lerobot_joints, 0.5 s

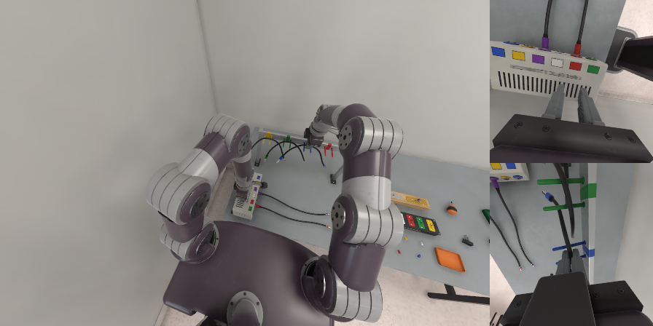R joints -8 44 6 74 -2 44 -87, 600 -120 1091, 20 0 -98, 97 11 20, 7. L joints -14 16 59 98 0 8 105, 332 124 919, 0 0 -100, -100 -3 0, 28. Torso joints 821. Base. Camera 12 21 1686, 55 17 -82, 30 -96 0
{"right_j1.pos": -7.9, "right_j2.pos": 43.6, "right_j3.pos": 6.5, "right_j4.pos": 74.0, "right_j5.pos": -2.1, "right_j6.pos": 44.0, "right_j7.pos": -87.1, "right_grip.pos": 8, "left_j1.pos": -13.5, "left_j2.pos": 15.6, "left_j3.pos": 58.9, "left_j4.pos": 97.5, "left_j5.pos": 0.5, "left_j6.pos": 7.9, "left_j7.pos": 104.5, "left_grip.pos": 30, "t1.pos": 821.1, "forward.pos": 0.0, "left.pos": 0.0, "turn_left.pos": 0.0}

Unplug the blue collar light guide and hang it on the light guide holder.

{"right_j1.pos": -8.0, "right_j2.pos": 43.3, "right_j3.pos": 6.3, "right_j4.pos": 74.1, "right_j5.pos": -2.1, "right_j6.pos": 44.5, "right_j7.pos": -87.1, "right_grip.pos": 26, "left_j1.pos": -13.6, "left_j2.pos": 15.6, "left_j3.pos": 58.9, "left_j4.pos": 97.5, "left_j5.pos": 0.5, "left_j6.pos": 7.9, "left_j7.pos": 104.6, "left_grip.pos": 30, "t1.pos": 821.1, "forward.pos": 0.0, "left.pos": 0.0, "turn_left.pos": 0.0}
